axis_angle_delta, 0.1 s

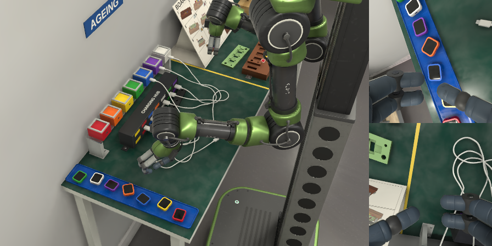R 336 -289 157, 8 2 -100, -15 99 0, 23, tips 0 -21 129, 12 19 130, -12 19 130. L 390 320 130, 44 20 -88, -55 -72 -43, 14, tips 0 16 129, 12 -15 131, -12 -14 130. Base. Camera 36 1174 1292, 19 -67 -72, -96 -27 0

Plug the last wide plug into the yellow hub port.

right position: 0.0 0.0 0.0; rotation: -0.99 -0.04 0.15 0.1; thumb: 0.0 0.0 0.0; index: 0.0 0.0 0.0; middle: 0.0 0.0 0.0
left position: 0.4 -2.8 -0.3; rotation: -0.58 0.22 0.78 22.7; gripper: 1.4; thumb: 0.0 0.1 0.0; index: 0.0 0.0 0.0; middle: 0.0 0.1 0.0
base: 0.0 0.0 0.0
